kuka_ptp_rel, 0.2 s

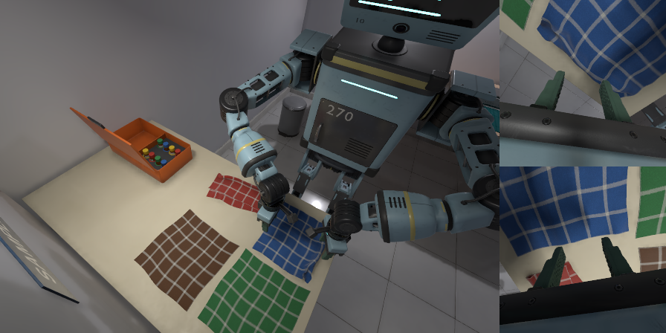R joints 85 23 -102 86 83 -71 -26, 454 -94 85, -3 5 -100, 100 1 -3, 55. L joints 97 23 -118 94 -93 61 11, 434 108 89, 1 0 -100, -88 -48 0, 53. Torso joints 519. Base. Camera 855 31 831, -58 -33 -74, -54 84 6

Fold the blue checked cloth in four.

R: PTP_REL {A1 0.30, A2 0.50, A3 -0.80, A4 3.37, A5 -1.82, A6 -0.52, A7 3.42}
L: PTP_REL {A1 0.58, A2 0.03, A3 -1.01, A4 1.45, A5 0.01, A6 -0.49, A7 -6.10}
